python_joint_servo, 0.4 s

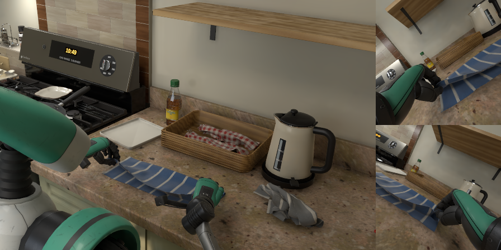R joints 34 65 -32 131 -162 39 -119, 544 -147 958, 53 33 -78, 78 16 60, 0, tips 12 49 121, 18 55 126, 3 53 125, -12 48 122, -28 50 109. L joints 49 73 -47 132 14 -48 71, 552 196 959, 55 -14 -82, -82 9 -57, 0, tips 16 -44 122, 21 -57 125, 5 -56 124, -13 -52 122, -28 -55 109. Torso joints 200. Base. Camera -308 -611 1638, 78 47 -42, 54 -84 4
right.servo_j([0.586, 1.127, -0.564, 2.291, -2.820, 0.674, -2.070])
right.gripper.move(0.000)
right.move_thumb(0.012, 0.049, 0.121)
right.move_index(0.018, 0.055, 0.126)
right.move_middle(0.003, 0.053, 0.125)
right.move_ring(-0.012, 0.048, 0.122)
right.move_little(-0.028, 0.050, 0.109)
left.servo_j([0.855, 1.275, -0.821, 2.310, 0.251, -0.841, 1.237])
left.gripper.move(0.000)
left.move_thumb(0.016, -0.044, 0.122)
left.move_index(0.021, -0.057, 0.125)
left.move_middle(0.005, -0.056, 0.124)
left.move_ring(-0.013, -0.052, 0.122)
left.move_little(-0.028, -0.055, 0.109)
torso.move(0.200)
base.move(0.000, 0.000, 0.000)

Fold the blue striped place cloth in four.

right.servo_j([0.649, 1.104, -0.615, 2.305, -2.774, 0.810, -2.125])
right.move_thumb(0.018, 0.069, 0.110)
right.move_index(0.020, 0.037, 0.118)
right.move_middle(0.004, 0.045, 0.121)
left.servo_j([0.858, 1.271, -0.832, 2.315, 0.285, -0.871, 1.211])
left.move_thumb(0.018, -0.058, 0.116)
left.move_index(0.020, -0.047, 0.121)
left.move_middle(0.004, -0.053, 0.123)
left.move_little(-0.028, -0.054, 0.109)
